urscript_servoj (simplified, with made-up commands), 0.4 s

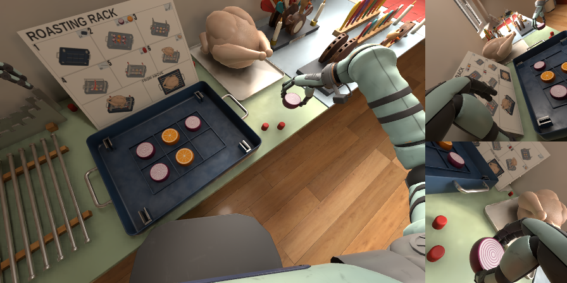R joints 32 59 -5 100 103 -88 3, 528 -328 88, 0 0 -100, 71 71 0, 50, tips 13 9 105, 18 71 105, 3 71 105. L joints 14 83 23 109 138 -91 14, 439 364 255, -4 -19 -98, -77 64 -9, 80, tips 13 7 104, 18 -86 105, 3 -85 105. Torso joints 177. Base. Head -6 50. Camera 174 -8 514, 46 -7 -89, -11 -99 2
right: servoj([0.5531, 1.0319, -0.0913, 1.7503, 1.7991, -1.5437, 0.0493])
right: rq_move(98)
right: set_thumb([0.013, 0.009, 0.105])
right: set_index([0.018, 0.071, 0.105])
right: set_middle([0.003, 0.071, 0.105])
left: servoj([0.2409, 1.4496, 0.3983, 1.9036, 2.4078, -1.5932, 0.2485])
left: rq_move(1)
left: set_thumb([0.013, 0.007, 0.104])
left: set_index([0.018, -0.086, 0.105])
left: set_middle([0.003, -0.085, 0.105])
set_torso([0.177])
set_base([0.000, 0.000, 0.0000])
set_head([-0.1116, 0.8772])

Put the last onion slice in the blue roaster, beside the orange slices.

right: servoj([0.6469, 0.9810, -0.2220, 1.9452, 1.8314, -1.6016, 0.1478])
right: rq_move(144)
right: set_thumb([0.014, 0.024, 0.103])
right: set_index([0.017, 0.062, 0.105])
right: set_middle([0.004, 0.067, 0.105])
left: servoj([0.2405, 1.4498, 0.4000, 1.9036, 2.4085, -1.5935, 0.2487])
left: rq_move(3)
left: set_thumb([0.013, 0.007, 0.105])
set_base([0.000, 0.000, -0.0001])
